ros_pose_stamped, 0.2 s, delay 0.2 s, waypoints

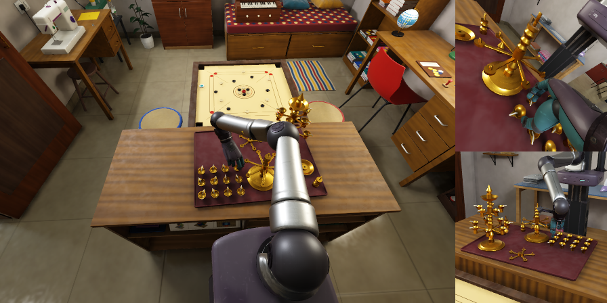R 544 47 864, -4 -10 -99, -93 -36 8, 41, tips 15 19 124, 24 75 125, 7 75 125, -10 40 67, -21 39 60. Base. Head -6 54. Camera 16 147 1712, 58 -6 -82, -10 -100 0
pose: {position: {x: 0.5436, y: 0.0470, z: 0.8643}, orientation: {x: 0.826, y: -0.562, z: 0.010, w: 0.053}}
gripper: {position: 0.0410}
thumb: {thumb_x: 0.0150, thumb_y: 0.0189, thumb_z: 0.1244}
index: {index_x: 0.0235, index_y: 0.0750, index_z: 0.1255}
middle: {middle_x: 0.0065, middle_y: 0.0748, middle_z: 0.1251}
ring: {ring_x: -0.0098, ring_y: 0.0403, ring_z: 0.0666}
little: {little_x: -0.0208, little_y: 0.0387, little_z: 0.0597}
base: {forward: 0.0000, left: 0.0000, turn_left: 0.000}
head: {pan: -0.099, tilt: 0.951}

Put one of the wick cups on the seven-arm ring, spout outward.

pose: {position: {x: 0.5462, y: 0.0484, z: 0.8390}, orientation: {x: 0.838, y: -0.543, z: 0.013, w: 0.053}}
gripper: {position: 0.0413}
thumb: {thumb_x: 0.0151, thumb_y: 0.0188, thumb_z: 0.1244}
index: {index_x: 0.0235, index_y: 0.0751, index_z: 0.1255}
middle: {middle_x: 0.0066, middle_y: 0.0742, middle_z: 0.1251}
ring: {ring_x: -0.0098, ring_y: 0.0403, ring_z: 0.0669}
little: {little_x: -0.0211, little_y: 0.0388, little_z: 0.0594}
base: {forward: -0.0003, left: -0.0001, turn_left: 0.000}
head: {pan: -0.095, tilt: 0.939}
